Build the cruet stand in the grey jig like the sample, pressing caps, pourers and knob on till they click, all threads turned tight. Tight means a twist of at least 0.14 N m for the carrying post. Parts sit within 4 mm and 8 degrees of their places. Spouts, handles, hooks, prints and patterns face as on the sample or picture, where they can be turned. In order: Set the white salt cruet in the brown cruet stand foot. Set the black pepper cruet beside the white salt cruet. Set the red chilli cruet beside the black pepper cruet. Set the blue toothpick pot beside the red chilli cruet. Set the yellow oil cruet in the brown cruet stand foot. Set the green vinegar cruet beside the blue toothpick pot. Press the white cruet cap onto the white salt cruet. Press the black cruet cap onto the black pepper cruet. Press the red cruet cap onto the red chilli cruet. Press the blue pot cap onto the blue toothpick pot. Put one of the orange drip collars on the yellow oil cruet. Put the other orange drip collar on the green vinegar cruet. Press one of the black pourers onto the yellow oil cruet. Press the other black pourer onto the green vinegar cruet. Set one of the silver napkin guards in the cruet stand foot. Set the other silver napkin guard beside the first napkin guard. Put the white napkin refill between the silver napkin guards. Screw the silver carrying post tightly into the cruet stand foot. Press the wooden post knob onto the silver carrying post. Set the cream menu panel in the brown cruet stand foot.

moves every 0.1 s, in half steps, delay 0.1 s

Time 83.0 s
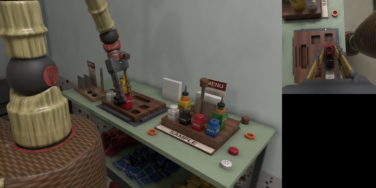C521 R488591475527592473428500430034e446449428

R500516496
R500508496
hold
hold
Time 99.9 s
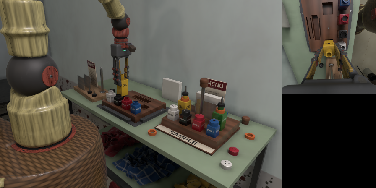C521 R481580504500600500428500430040e449446428

R498520498
R498528496
R500526496
R500522496
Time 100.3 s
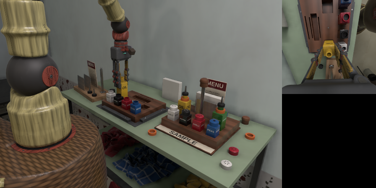C521 R481584505500600500428500430040e449448430

R500514498
R500506496
hold
hold
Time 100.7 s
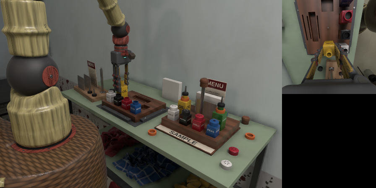C521 R481589504500600500428500430040e450449432

hold
R500496498500500500512
hold
hold
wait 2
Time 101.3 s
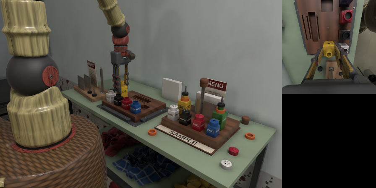C521 R481589504500600500428500430040e450449432

hold
hold
hold
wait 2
R502470498
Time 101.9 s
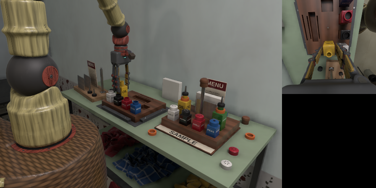C521 R481589504500600500428500430052e450449432

R502442498502502500500
R510430496502512500500
R520440491500524502500
R540448491500532502500
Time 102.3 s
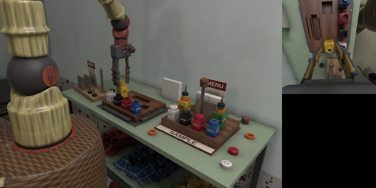C521 R482578504500600501424501435052e449445426

R558456488498534500506
R571466486498536500500
R573476482500536500500
R575480483500536498500
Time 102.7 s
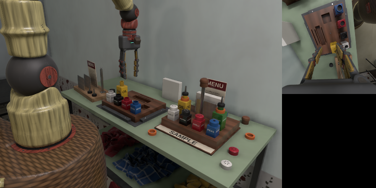C521 R493570502499600500412499453052e451444425

R575484483500536498500
R577490485500536498500
R577492485500536498500
R577494483498536500500
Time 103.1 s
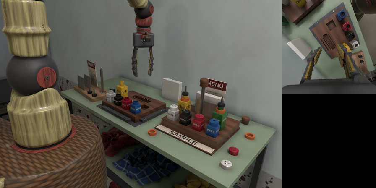C521 R509567499500600501402500479058e457445425

R577496483498536500500
R577500483500536498500
R577500483500536498500
R577500483500536498500
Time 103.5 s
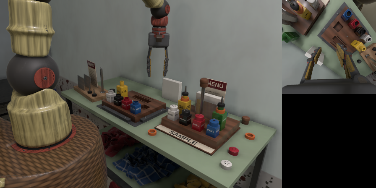C521 R526567496499600500400499506058e465448427

R577502483500536498500
R575504485500534498500
R575504485500534498500
R575506483500536498500
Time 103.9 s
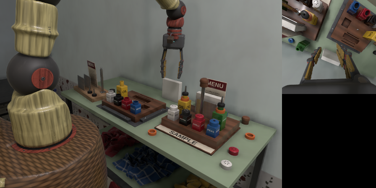C521 R545568492499600500406499535058e477453429

R575508485500536498500
R573508484500536498500
R573510484498536498500
R573512484498536498500
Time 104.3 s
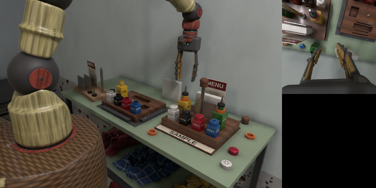C521 R559570489499600500417499556058e485457430

R573514484500536498500
R563516486500532498500
R548514490500526498500
R530510493500518498500
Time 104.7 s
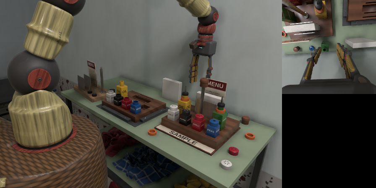C521 R576575486499600500436500577058e497466432

R514508496500510498500
R504504498500504498500
hold
hold
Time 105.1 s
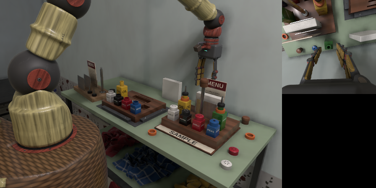C521 R580577485500600500442500581058e498468432

hold
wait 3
R494496502
hold
hold
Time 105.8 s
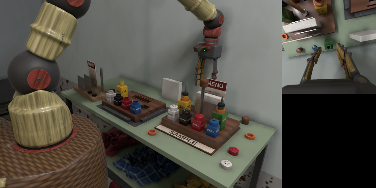C521 R580577486500600500442500581058e498468432

hold
R496510498
R496526498502498500500
R496540498
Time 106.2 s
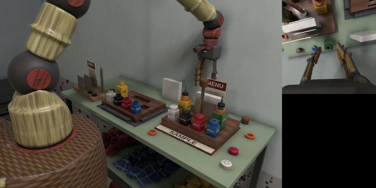C521 R580579486500600500442500581058e498468432

R498544498
R498542500
R496536500500498498479
R496526500
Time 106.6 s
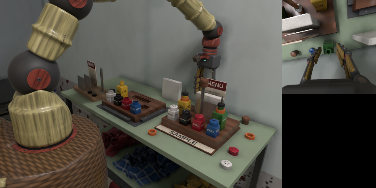C521 R580589486500600500441500581058e501472433

R496516498
hold
hold
hold
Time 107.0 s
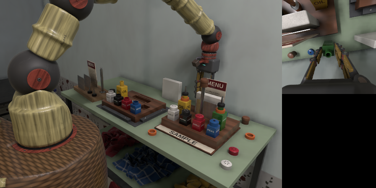C521 R580592486501600500441500580042e501473434

hold
hold
R492478498500500500495
R486458498
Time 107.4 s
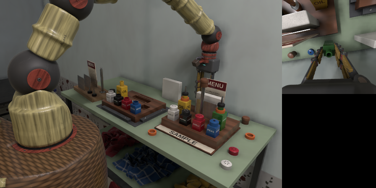C521 R580592485500600500441500580040e501473434

R466438497500498500500
R444436492500496500500
R420442489500494500500
R406454487500494502500
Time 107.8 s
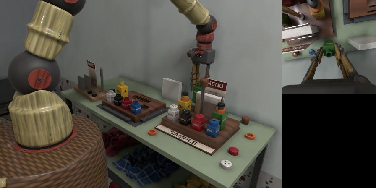C521 R571581484501600501439500579040e494465431

R400468487500494502500
R398478486
R396486486498496502500
R394490486498494502500
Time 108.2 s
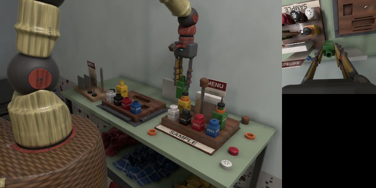C521 R550575482501600501436500577040e480454425

R394494484500494502500
R394498484500494502500
R394504484
R398510484500496502500
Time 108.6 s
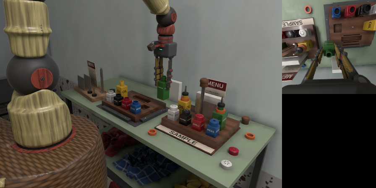C521 R528575479501600501433500574040e466446420

R410514487500496502500
R428514490500496502500
R452514492
R474514493500498502500
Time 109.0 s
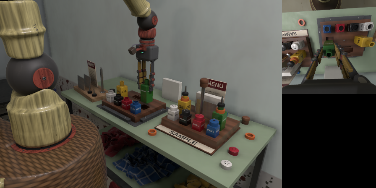C521 R510578477501600501431500572040e456443415

R490508496
hold
hold
hold
hold
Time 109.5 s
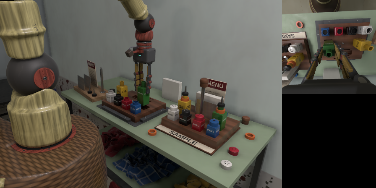C521 R508580476500600501430500572040e455443415

hold
R502496498
hold
R502496496
hold
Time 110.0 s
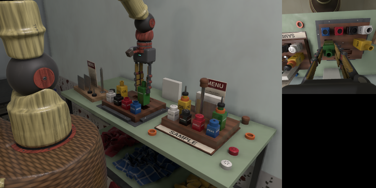C521 R508580476500600501430500572040e455443415

hold
hold
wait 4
R500510498
R500522498
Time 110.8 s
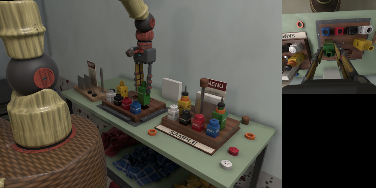C521 R508580476500600501430500572040e455443415

R500528498
R500526498
R500524496
R500516496
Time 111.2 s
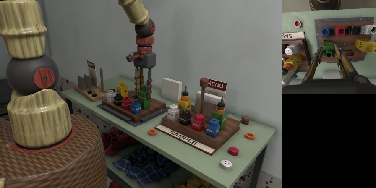C521 R509586476500600501430500572040e458445418

R500506498
hold
hold
hold
R498496498500500500512
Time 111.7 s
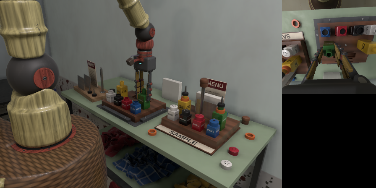C521 R509589476500600501430500572040e459446419

hold
hold
hold
hold
R500498498
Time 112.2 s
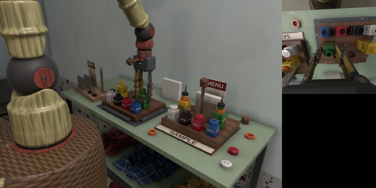C521 R508588476500600501430500572051e459446419

hold
hold
hold
R500468498
R502440496
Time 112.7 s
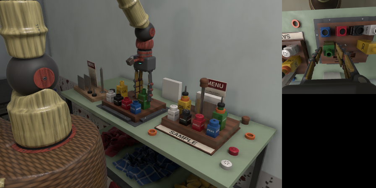C521 R508588476500600500430500572052e459446419

R506424488500496500500
R513426474500494500500
R534436453500492500500
R548452430500490500496
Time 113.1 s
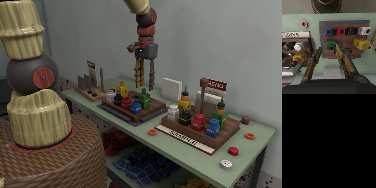C521 R511573473501600501428500570052e454441412

R557472416500490500500
R561488410498490500500
R561502408498490500500
R561510410498490500500
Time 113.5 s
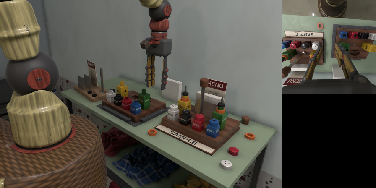C521 R523568455500600501423499564048e453439404

R559516410498488500500
R557520412498488498500
R557524412498490498500
R557526412498490498500
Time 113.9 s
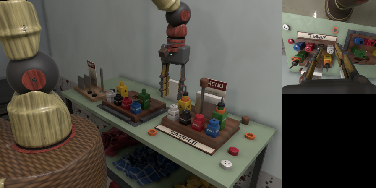C521 R536572436500600502418499557048e459440401

R559530412498490498500
R557530414498490498500
R555534414498490498500
R555534416498490498500
